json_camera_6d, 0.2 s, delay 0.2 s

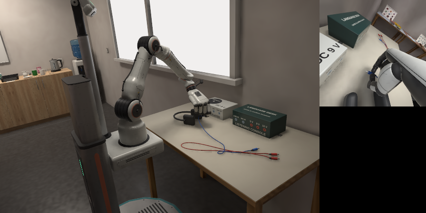R 294 70 1508, 16 92 35, 44 26 -86, 0, tips 25 53 154, 26 78 156, 10 65 87, -15 62 78, -32 61 70. Base. Camera 660, -10 -94 -34
{"arm": {"position": [0.294, 0.070, 1.508], "rotation": [0.884, -0.290, 0.367, 0.441, 0.257, -0.860], "gripper": 0.000, "thumb": [0.025, 0.053, 0.154], "index": [0.026, 0.078, 0.156], "middle": [0.010, 0.065, 0.087], "ring": [-0.015, 0.062, 0.078], "little": [-0.032, 0.061, 0.070]}, "base": [0.000, 0.000, 0.000]}

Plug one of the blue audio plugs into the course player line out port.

{"arm": {"position": [0.345, 0.067, 1.528], "rotation": [0.885, -0.310, 0.346, 0.430, 0.265, -0.863], "gripper": 0.000, "thumb": [0.026, 0.063, 0.150], "index": [0.028, 0.066, 0.149], "middle": [0.010, 0.064, 0.088], "ring": [-0.015, 0.062, 0.079], "little": [-0.031, 0.060, 0.071]}, "base": [0.000, 0.000, 0.000]}
